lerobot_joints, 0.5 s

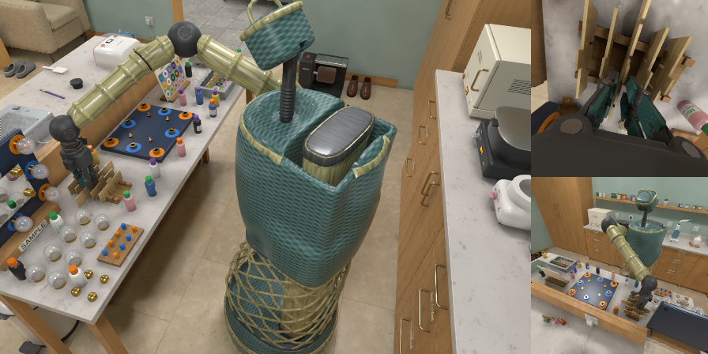R joints 119 -18 64 77 129 66 -32, 604 411 65, 0 0 -100, -93 -38 0, 16. Torso joints 557. Base. Camera -458 755 1015, 43 -57 -70, -78 -63 2
{"j1.pos": 119.4, "j2.pos": -18.3, "j3.pos": 64.2, "j4.pos": 76.9, "j5.pos": 128.6, "j6.pos": 66.4, "j7.pos": -32.0, "grip.pos": 14, "t1.pos": 556.7, "forward.pos": 0.0, "left.pos": 0.0, "turn_left.pos": 0.0}

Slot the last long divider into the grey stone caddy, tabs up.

{"j1.pos": 118.7, "j2.pos": -18.6, "j3.pos": 63.5, "j4.pos": 77.2, "j5.pos": 128.0, "j6.pos": 65.5, "j7.pos": -31.7, "grip.pos": 14, "t1.pos": 557.6, "forward.pos": 0.0, "left.pos": 0.0, "turn_left.pos": 0.0}
